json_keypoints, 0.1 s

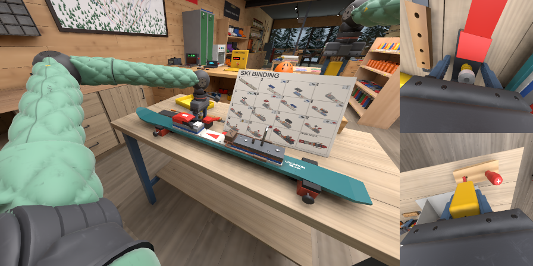R 976 -88 1109, 0 0 -100, 5 -100 0, 42. L 675 393 880, 0 0 -100, -100 0 0, 72. Base. Camera 138 51 1223, 70 45 -55, 54 -84 0
{"right": {"points": [975.1, -87.5, 1229.4, 974.0, -57.0, 1109.3, 977.3, -118.7, 1109.5]}, "left": {"points": [675.4, 393.7, 999.7, 629.5, 393.3, 879.7, 721.2, 393.0, 879.7]}, "base": [0.0, 0.0, 0.000]}

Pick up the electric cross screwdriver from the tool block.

{"right": {"points": [975.0, -86.9, 1288.2, 974.0, -61.4, 1168.1, 976.8, -113.4, 1168.3]}, "left": {"points": [675.6, 393.5, 999.5, 629.6, 393.2, 879.5, 721.3, 393.0, 879.4]}, "base": [-0.1, 0.0, 0.000]}
